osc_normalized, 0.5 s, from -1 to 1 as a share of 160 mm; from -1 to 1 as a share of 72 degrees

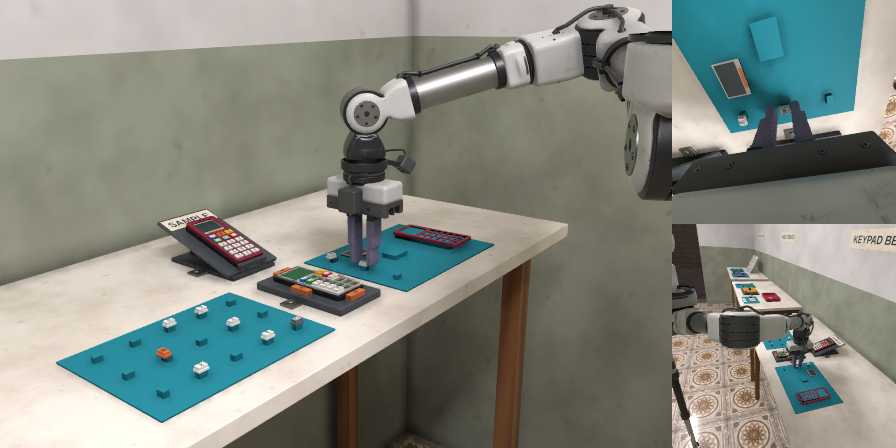R 699 -78 27, 0 0 -100, -100 -1 0, 20. Base. Camera 75 740 386, 61 -74 -29, -77 -64 -1

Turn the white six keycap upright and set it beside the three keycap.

[0.000, 0.000, 0.009, 0.000, 0.000, 0.000, 0.81, 0.000, 0.000, 0.000]
